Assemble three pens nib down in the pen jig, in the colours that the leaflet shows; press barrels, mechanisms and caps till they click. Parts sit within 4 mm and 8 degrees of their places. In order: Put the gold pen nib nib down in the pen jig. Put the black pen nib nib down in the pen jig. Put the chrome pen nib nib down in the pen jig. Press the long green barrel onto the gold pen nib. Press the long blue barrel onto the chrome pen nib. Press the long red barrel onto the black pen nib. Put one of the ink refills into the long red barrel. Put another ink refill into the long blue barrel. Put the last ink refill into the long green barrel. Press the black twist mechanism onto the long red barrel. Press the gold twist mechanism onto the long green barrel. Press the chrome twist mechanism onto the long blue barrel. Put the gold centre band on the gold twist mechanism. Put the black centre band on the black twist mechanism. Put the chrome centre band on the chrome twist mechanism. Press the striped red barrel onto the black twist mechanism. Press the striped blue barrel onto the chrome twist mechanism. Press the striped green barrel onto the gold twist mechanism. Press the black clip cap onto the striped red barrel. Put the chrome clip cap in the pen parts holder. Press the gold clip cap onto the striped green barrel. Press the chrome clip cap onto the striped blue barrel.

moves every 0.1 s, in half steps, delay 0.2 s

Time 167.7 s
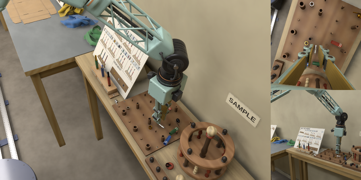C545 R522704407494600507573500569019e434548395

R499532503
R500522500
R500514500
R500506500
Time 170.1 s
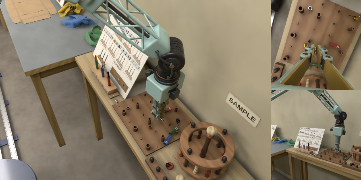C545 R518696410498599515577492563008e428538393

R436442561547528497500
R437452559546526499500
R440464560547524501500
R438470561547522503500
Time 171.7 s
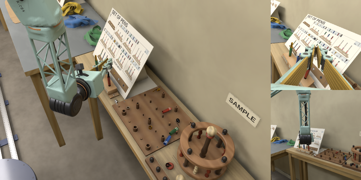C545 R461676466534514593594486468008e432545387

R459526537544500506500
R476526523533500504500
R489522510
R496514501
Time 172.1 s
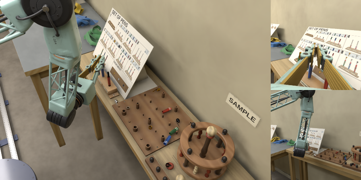C545 R453680473535490593594500465008e446572396

hold
R500502500
hold
hold
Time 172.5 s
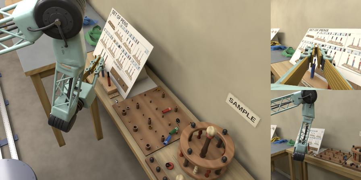C545 R452682474535488593594500465008e447576397

R501504497
R503508495
R503510495
R501510497
R500508500
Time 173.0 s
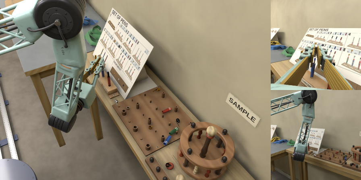C545 R453683473535488593594500465008e448578396

hold
R500502500
hold
hold
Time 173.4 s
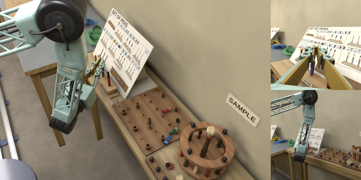C545 R453684473535488593594500465008e448579396

R499512503
R497524505
R497526505
R499520503
R500512500
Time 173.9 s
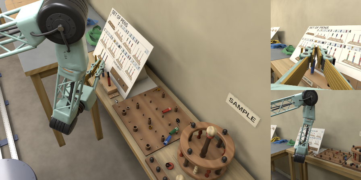C545 R453688474534488593594500465008e450583397

R500508500
hold
R500502500
hold
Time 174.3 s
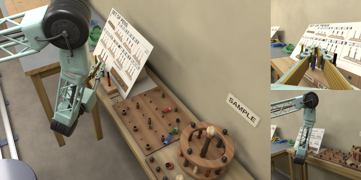C545 R452690474534488593594500465008e450585397

hold
R500502500
R500504500
R500508500
R500508500
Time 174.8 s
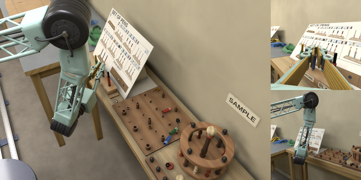C545 R452691474535488593594500465008e450586397

R500510500
R498512501
hold
hold
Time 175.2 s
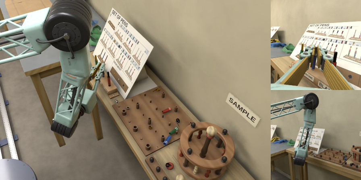C545 R452691474534487593594500465008e451588397

R500510500
hold
hold
R498504501
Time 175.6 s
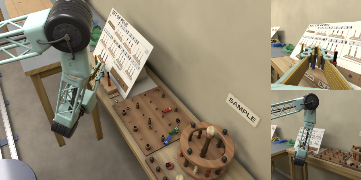C545 R452691474534486593594500465008e451588397

R498500501
R500494500
R500492500
R500492500
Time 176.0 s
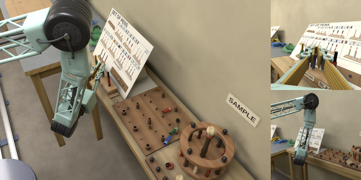C545 R452691474535488593594500465008e450587397

hold
hold
hold
R500504500
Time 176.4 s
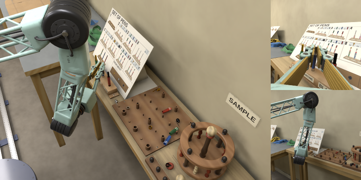C545 R452690474535488593594500465008e450585397

R500506500
R500506500
R499504498500500500510
R500502500500500500508
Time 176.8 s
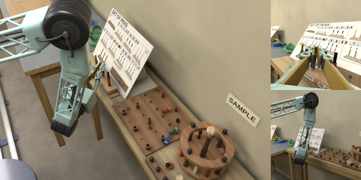C545 R452691474534488593594500465008e450586397

hold
hold
hold
hold
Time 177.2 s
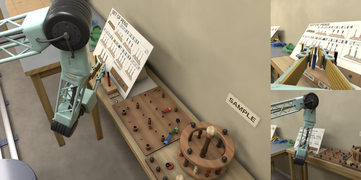C545 R452691474534488593594500465016e450587397

R497498492
R492496482497500499500
R479490454491500499500
R467484433481500500509
R470482417471498501500
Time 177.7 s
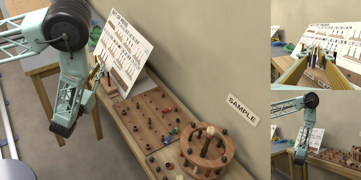C545 R450690470535490593594499465016e450584392

R480482416463496502500
R493484416458496501500
R509488425458494501500
R524492433456494502500
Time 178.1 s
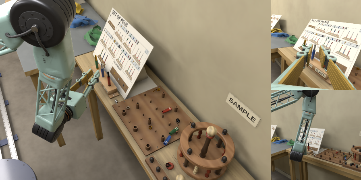C545 R446686452536511593593491465025e440561371

R537494435454492502500
R548494436453492503500
R561500436451494504500
R576502437444492504500
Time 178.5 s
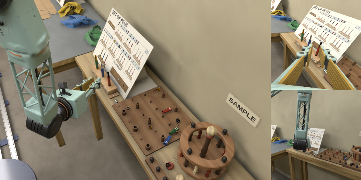C545 R453685438532538587595482473025e424535365

R588504435441490505500
R596508441441490505500
R596510445442492504500
R590512455448492502500
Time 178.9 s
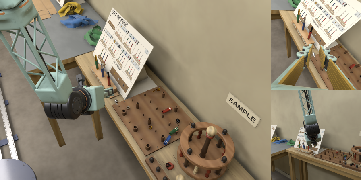C545 R469687425523567571597478489025e411519371

R584512461454494502500
R575514467458494501500
R570514470461494502500
R565516474465494501500
